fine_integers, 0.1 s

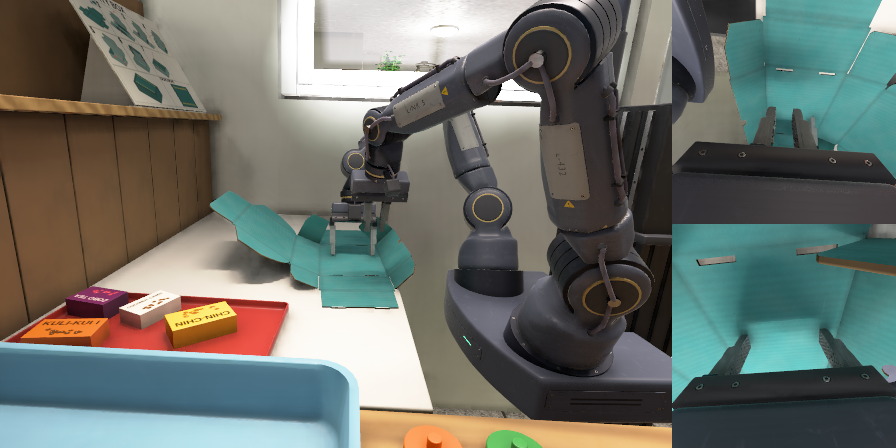R 391 -204 17, 0 31 -95, -100 -1 0, 90. L 357 -68 121, 1 -37 -93, 100 2 0, 21. Base. Camera 462 725 323, -3 -97 -25, -100 2 3
39100,-20405,1711,-20620,20411,3276,8963,35713,-6758,12111,19970,20261,-3806,2071,0,0,0

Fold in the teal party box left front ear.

39063,-20317,872,-20605,20397,3281,8962,33206,-3010,11688,19840,20127,-4056,1621,1,2,4
